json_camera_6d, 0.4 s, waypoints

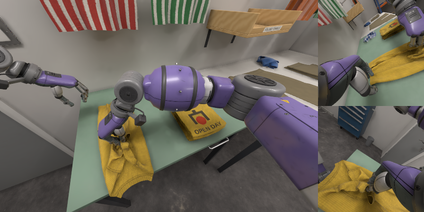R -140 126 387, 12 67 74, -94 31 -13, 0, tips 16 41 126, 22 53 126, 5 51 127, -12 47 122. L -341 -20 443, -1 71 70, -78 43 -44, 31, tips 15 -24 124, 21 -70 126, 4 -70 125, -13 -70 121. Base. Head 0 45. Camera 1230, 0 -71 -71
{"right": {"position": [-0.140, 0.126, 0.387], "rotation": [0.318, 0.676, -0.665, -0.940, 0.314, -0.131], "gripper": 0.000, "thumb": [0.016, 0.041, 0.126], "index": [0.022, 0.053, 0.126], "middle": [0.005, 0.051, 0.127], "ring": [-0.012, 0.047, 0.122]}, "left": {"position": [-0.341, -0.020, 0.443], "rotation": [0.620, 0.555, -0.554, -0.784, 0.434, -0.443], "gripper": 0.031, "thumb": [0.015, -0.024, 0.124], "index": [0.021, -0.070, 0.126], "middle": [0.004, -0.070, 0.125], "ring": [-0.013, -0.070, 0.121]}, "base": [0.000, 0.000, 0.000], "head": [-0.001, 0.784]}

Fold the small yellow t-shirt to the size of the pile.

{"right": {"position": [-0.155, 0.144, 0.390], "rotation": [0.321, 0.684, -0.655, -0.916, 0.401, -0.031], "gripper": 0.000, "thumb": [0.020, 0.080, 0.105], "index": [0.019, 0.030, 0.115], "middle": [0.005, 0.036, 0.119], "ring": [-0.012, 0.047, 0.122]}, "left": {"position": [-0.340, -0.020, 0.444], "rotation": [0.608, 0.560, -0.563, -0.794, 0.424, -0.435], "gripper": 0.032, "thumb": [0.015, -0.024, 0.124], "index": [0.021, -0.070, 0.126], "middle": [0.004, -0.070, 0.125], "ring": [-0.013, -0.070, 0.121]}, "base": [0.000, 0.000, 0.000], "head": [-0.004, 0.776]}
